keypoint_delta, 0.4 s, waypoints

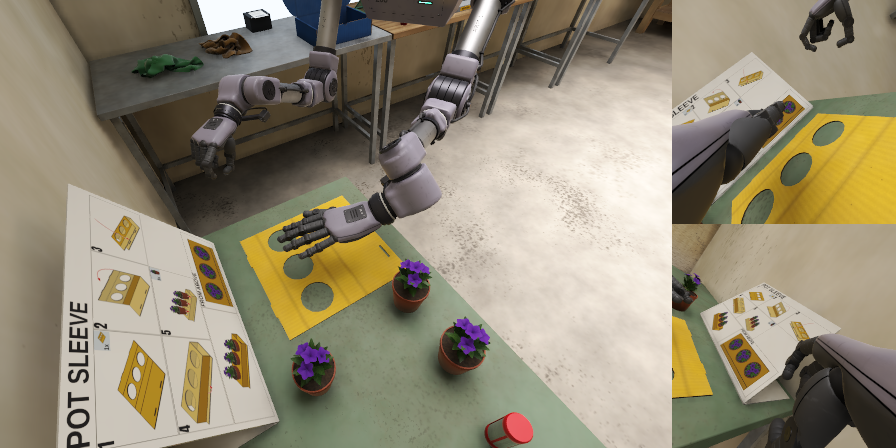R -298 470 564, -15 87 -48, -26 -50 -83, 28, tips 16 17 108, 24 76 110, 5 43 74, -11 40 66, -27 37 60. L -39 534 404, -37 93 -7, 91 38 16, 29, tips 55 -104 74, 30 -143 98, 5 -153 102, -20 -145 97, -44 -121 88. Base. Camera 1445, -3 75 66, 100 4 0

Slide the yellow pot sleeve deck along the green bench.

R500546500501502504499498497t500500501i500500501m500500499r500500499l500500500 L500546500505501501496498500i500498498m500500500r500501499l500500499 B500500500
